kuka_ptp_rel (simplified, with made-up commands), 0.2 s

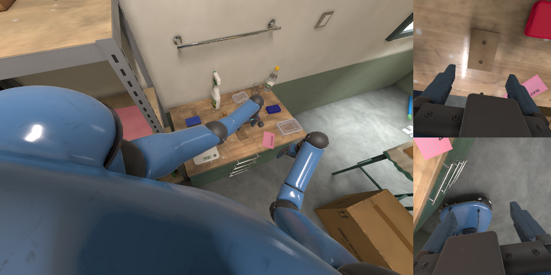R joints 6 16 96 0 -112 -6, 523 -261 138, 0 0 -100, 0 -100 0, 94. L joints -19 47 38 0 -85 63, 653 19 109, 0 0 -100, 70 -72 0, 90. Torso joints 750. Camera 89 28 859, 44 21 -87, 44 -90 0

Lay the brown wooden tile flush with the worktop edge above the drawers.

R: PTP_REL {A1 0.12, A2 -0.24, A3 -0.30, A4 0.02, A5 0.54, A6 -0.11}
L: PTP_REL {A1 -0.08, A2 0.42, A3 -1.37, A4 -0.02, A5 0.93, A6 0.09}
SET_torso({t1 -18.2})
